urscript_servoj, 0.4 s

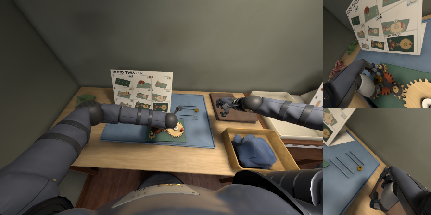R joints 94 85 -122 114 45 -36 54, 469 -409 144, 0 0 -100, 100 0 0, 18, tips 17 24 106, 17 70 108, 6 43 74, -10 40 66, -21 39 60. L joints 69 3 -107 93 42 -102 138, 452 -16 77, 0 0 -100, -76 -65 0, 20, tips 15 -31 123, 24 -65 125, 6 -67 124, -10 -40 60, -21 -40 54. Torso joints 787. Camera 124 -9 690, 60 -7 -79, -12 -99 0
servoj([1.6388, 1.4758, -2.1370, 1.9820, 0.7853, -0.6248, 0.9472]) # right
rq_move(206) # right
set_thumb([0.017, 0.024, 0.106]) # right
set_index([0.017, 0.070, 0.108]) # right
set_middle([0.006, 0.043, 0.074]) # right
set_ring([-0.010, 0.040, 0.066]) # right
set_little([-0.021, 0.039, 0.060]) # right
servoj([1.2035, 0.0520, -1.8638, 1.6182, 0.7408, -1.7825, 2.4020]) # left
rq_move(202) # left
set_thumb([0.015, -0.031, 0.123]) # left
set_index([0.024, -0.065, 0.125]) # left
set_middle([0.006, -0.067, 0.124]) # left
set_ring([-0.010, -0.040, 0.060]) # left
set_little([-0.021, -0.040, 0.054]) # left
set_torso([0.787])

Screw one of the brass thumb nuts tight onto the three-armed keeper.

servoj([1.6367, 1.4735, -2.1385, 1.9769, 0.7859, -0.6197, 0.9471]) # right
set_index([0.017, 0.070, 0.107]) # right
servoj([1.3743, 0.2298, -2.0775, 1.8608, 0.5170, -1.2619, 1.9180]) # left
rq_move(242) # left
set_thumb([0.016, -0.046, 0.119]) # left
set_index([0.023, -0.057, 0.122]) # left
set_middle([0.006, -0.058, 0.122]) # left
set_ring([-0.010, -0.041, 0.057]) # left
set_little([-0.021, -0.041, 0.052]) # left
